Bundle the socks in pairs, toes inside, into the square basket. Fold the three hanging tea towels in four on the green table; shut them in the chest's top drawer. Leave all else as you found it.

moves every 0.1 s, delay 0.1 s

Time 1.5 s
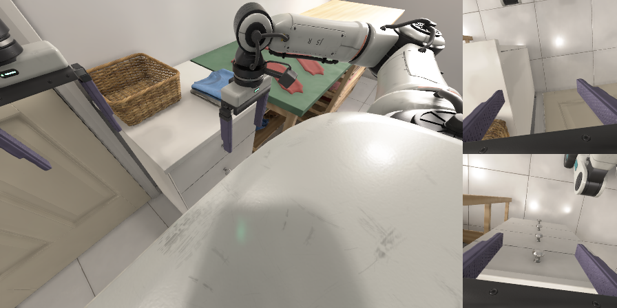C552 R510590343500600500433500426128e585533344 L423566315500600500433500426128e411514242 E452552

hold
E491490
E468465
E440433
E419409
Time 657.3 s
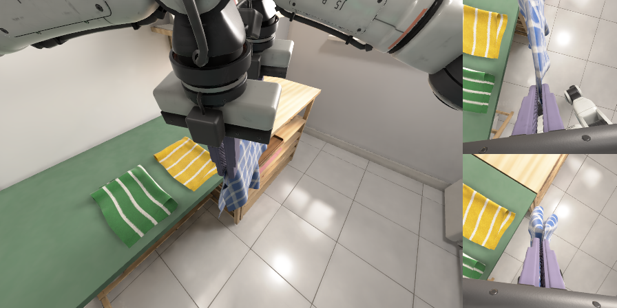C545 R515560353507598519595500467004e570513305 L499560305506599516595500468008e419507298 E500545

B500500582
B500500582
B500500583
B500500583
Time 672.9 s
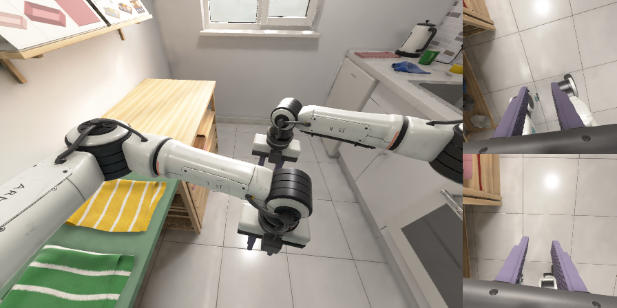C545 R532620347497600506598505478040e594543298 L519620289496600501597504478040e449546307 E500545

hold
R499500500 B506500500
B518500500
B531500499
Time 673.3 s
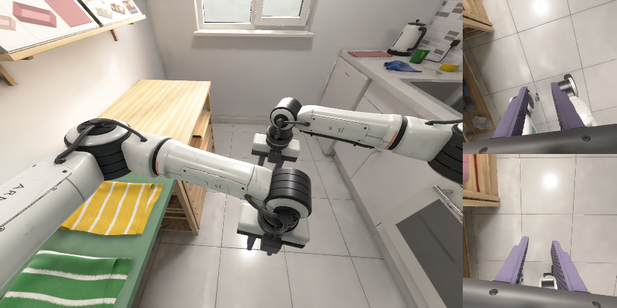C545 R531619347497600507598505478040e594543301 L519620289496600502597504478040e449546309 E500545

B543500499
B552500500
B558500500
B561500500
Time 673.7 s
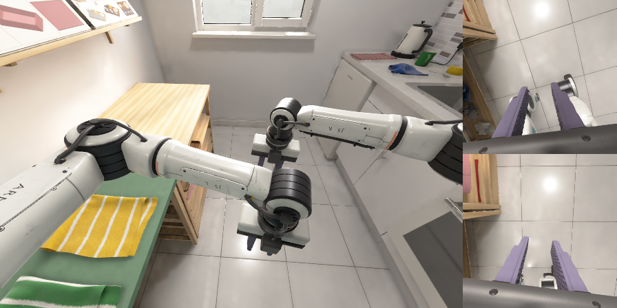C545 R532620347497600506598504478040e594543302 L519620289496600502597504478040e449546310 E500545

B560500499
B556500499
B549500500
B540500500
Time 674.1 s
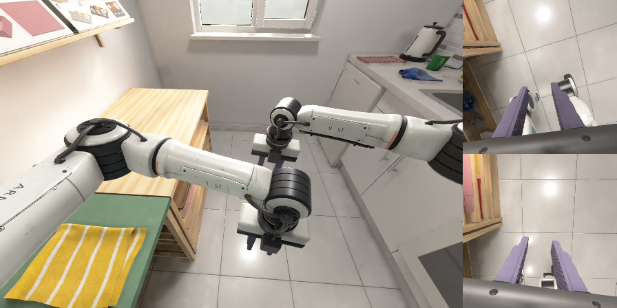C546 R532620347497600506598504478040e593543301 L519620289496600501597504478040e449546309 E500545

B528500500
B515500500
hold
B499500505
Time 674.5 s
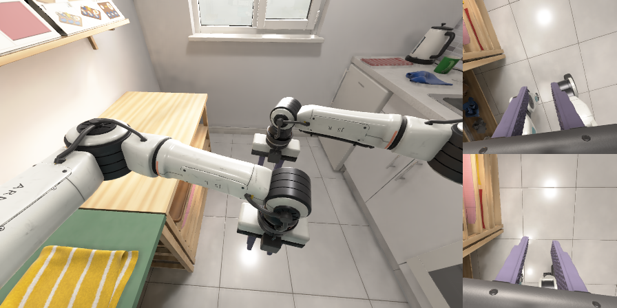C546 R532620347497600506598504478040e593543298 L519620289496600501597504478040e449546306 E500545

B499500511
B500500518
B501500524
B501500529
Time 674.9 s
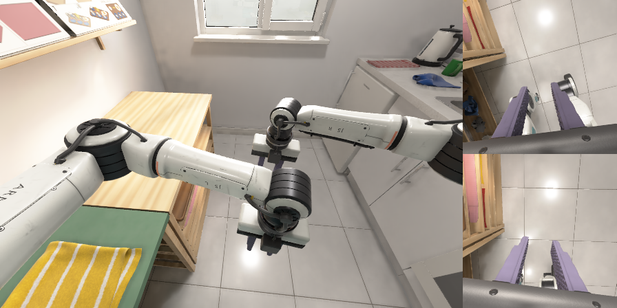C545 R531620347497600506598504478040e593543299 L519620289496600501597504478040e448546306 E500545

R499500500 B501500535
B500500541
B500500546
L499500500 B500500551
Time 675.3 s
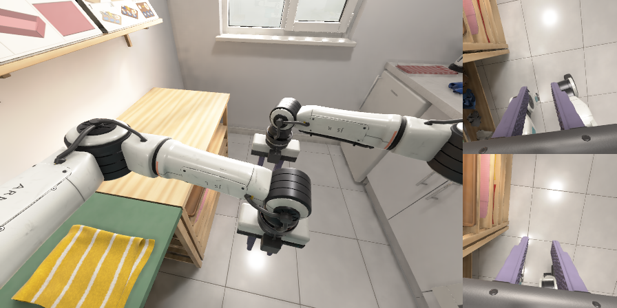C545 R531620347497600506598504478040e592543300 L519620289496600501597504478040e447546305 E500545

B500499556
B500499560
B500500564
R499500500 B500501568
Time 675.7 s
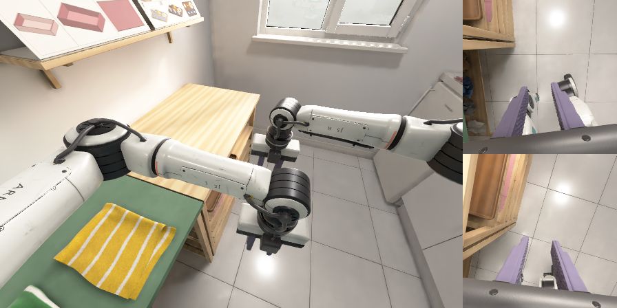C545 R531620347497600506598504478040e591543301 L518620289496600501597504478040e446546305 E500545

B500500571
B500500574
B500500577
B500500579
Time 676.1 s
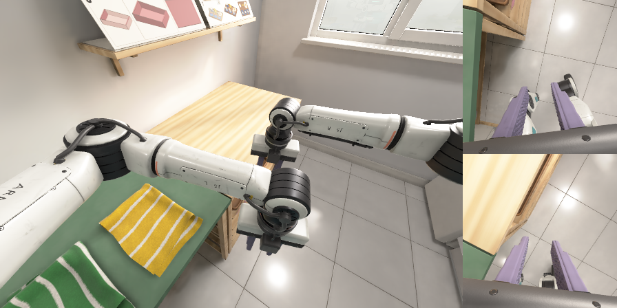C545 R531620347497600506598504478040e590543302 L518620289496600501597504478040e446546305 E500545

B500500581
B500500582
B500500582
B500500583
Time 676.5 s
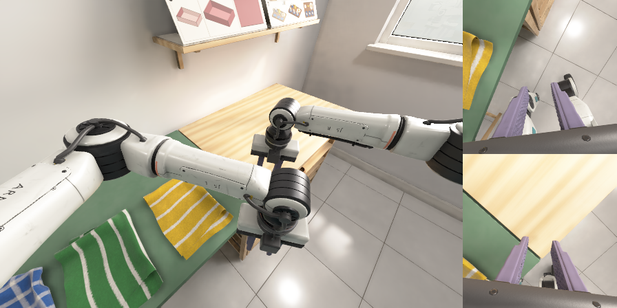C545 R531620347497600506598504478040e590543302 L518620289496600501597504478040e446546305 E500545

B500500583
B500500582
B500500581
B500500579
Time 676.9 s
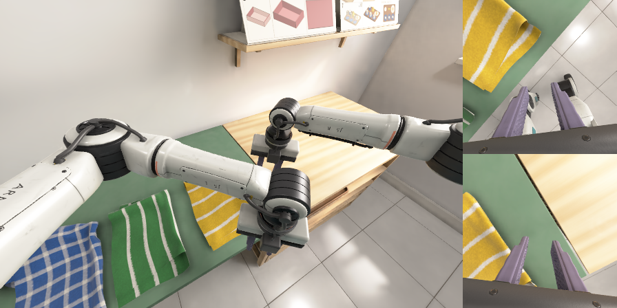C545 R531620347497600506598504478040e590543302 L518620289496600501597504478040e446546305 E500545

B500500577
B500500575
B500500573
B500500569
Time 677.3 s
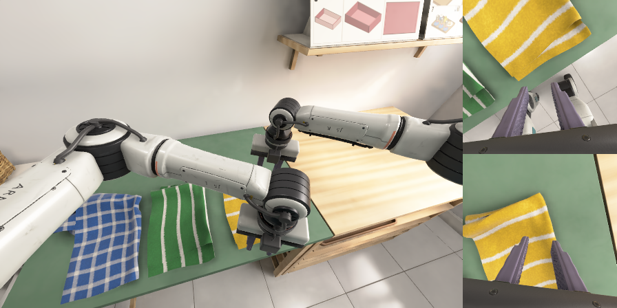C545 R531620347497600506598504478040e591543301 L518620289496600501597504478040e446546305 E500545

B500500565
B500500561
B500500557
B500500552
